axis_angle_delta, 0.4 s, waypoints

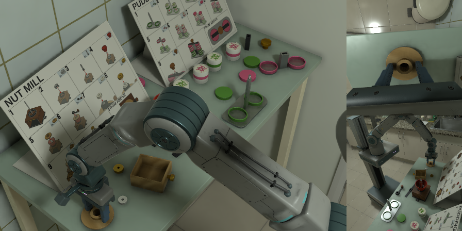R 574 221 25, 0 0 -100, 98 18 0, 52. Camera -113 550 1095, 54 -47 -70, -67 -74 -1

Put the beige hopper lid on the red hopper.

position: 0.0 0.0 0.0; rotation: -0.93 -0.37 0.03 0.4; gripper: 2.5
